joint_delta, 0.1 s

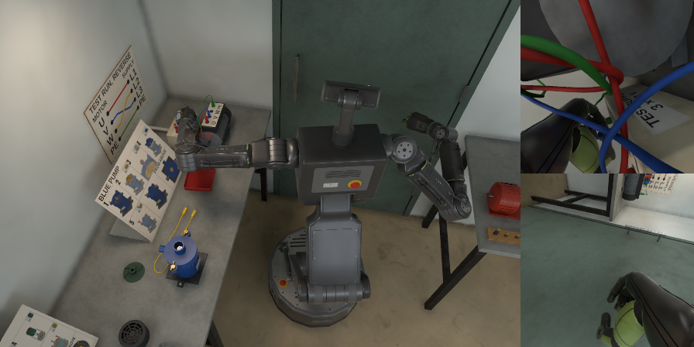R joints -42 40 52 131 89 -48 -101, 359 -425 965, 82 -31 -47, 35 94 0, 8, tips 17 31 106, 18 64 108, 7 43 74, -10 41 66, -22 39 59. L joints 23 86 -49 81 -56 -6 75, 511 644 906, 57 69 -45, -77 64 -1, 0, tips 17 -38 105, 18 -59 108, 6 -45 63, -10 -43 56, -22 -42 50. Torso joints 406. Base. Camera -849 276 2220, 61 0 -80, -4 -100 -3

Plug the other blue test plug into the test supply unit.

R500502499501497500504501t500500500i500500500m500500500r500500499l500500500 L485488511489469501521500t504483489i504518488m500500500r500500500l501500501 B500500500
